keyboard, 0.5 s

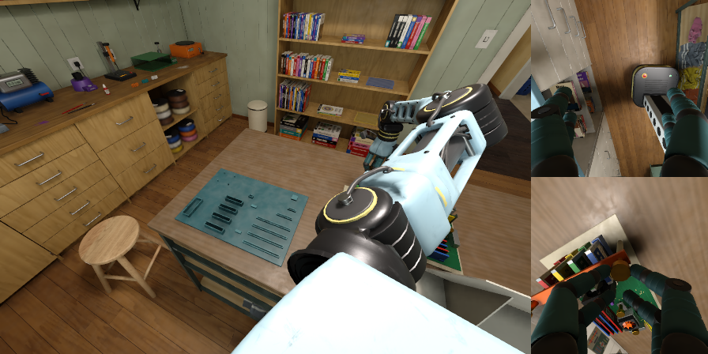R 408 504 560, 5 100 -7, 81 0 59, 21, tips 19 -17 131, 19 20 131, -19 12 130, -19 -14 130. L -409 430 -232, 0 100 0, 58 0 82, 112, tips 19 66 131, 19 -66 131, -19 -66 131, -19 66 131. Base. Head -55 44. Camera 660, 0 70 72, 100 0 0

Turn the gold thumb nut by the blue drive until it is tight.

R> a18 f1 w2 e60 x16 thumb 0 6 -2 index 0 -9 -4 middle 0 -8 -3 ring 0 8 -3
